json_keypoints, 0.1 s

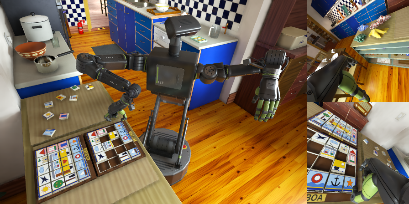R 363 -228 65, 0 -1 -100, 42 -91 1, 32, tips 15 14 109, 15 80 110, 7 43 74, -10 40 66, -21 39 60. L 327 433 309, 0 0 -100, -100 0 0, 96, tips 15 12 123, 21 -106 124, 4 -106 125, -13 -107 122, -28 -104 102. Base. Camera 1036 150 813, -76 -19 -62, -27 96 4
{"right": {"points": [363.4, -227.1, 184.8, 352.1, -204.4, 64.6, 373.7, -251.7, 64.9], "thumb": [15.3, 14.3, 109.2], "index": [15.5, 79.7, 109.7], "middle": [6.6, 43.0, 73.7], "ring": [-9.7, 40.2, 66.3], "little": [-21.3, 38.7, 59.8]}, "left": {"points": [327.4, 433.3, 429.4, 269.2, 432.8, 309.5, 385.2, 432.9, 309.3], "thumb": [15.0, 12.0, 123.1], "index": [21.1, -105.6, 124.2], "middle": [4.0, -106.2, 125.3], "ring": [-12.6, -106.9, 121.5], "little": [-28.2, -104.4, 102.2]}, "base": [0.0, 0.0, 0.000]}

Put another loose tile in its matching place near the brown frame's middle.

{"right": {"points": [363.8, -227.9, 184.4, 352.4, -205.2, 64.3, 374.0, -252.4, 64.6], "thumb": [15.2, 14.4, 109.1], "index": [15.8, 79.4, 109.3], "middle": [6.6, 43.0, 73.8], "little": [-21.1, 38.7, 60.0]}, "left": {"points": [327.7, 431.8, 429.7, 269.8, 431.5, 309.7, 385.8, 431.6, 309.8]}, "base": [11.3, 14.7, -0.046]}
